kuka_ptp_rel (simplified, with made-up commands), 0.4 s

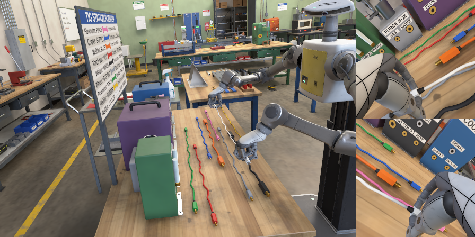R joints 10 62 -21 124 37 -70 44, 558 -393 72, 0 1 -100, 100 2 0, 4, tips 17 36 122, 19 64 122, 7 48 68, -11 47 60. L joints 16 59 -32 130 28 -78 57, 548 320 73, 0 0 -100, -100 -1 0, 4, tips 17 -37 122, 19 -65 122, 7 -49 68, -11 -47 60. Torso joints 798. Base. Camera 820 1248 650, 0 -93 -36, -100 3 -9

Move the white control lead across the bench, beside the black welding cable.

R: PTP_REL {A1 -2.23, A2 -3.93, A3 -2.76, A4 -4.60, A5 -5.29, A6 4.64, A7 -1.49}
R: GRIP(0.0)
L: PTP_REL {A1 -3.17, A2 -3.46, A3 -2.64, A4 -5.13, A5 -5.90, A6 5.28, A7 -1.14}
L: GRIP(0.0)
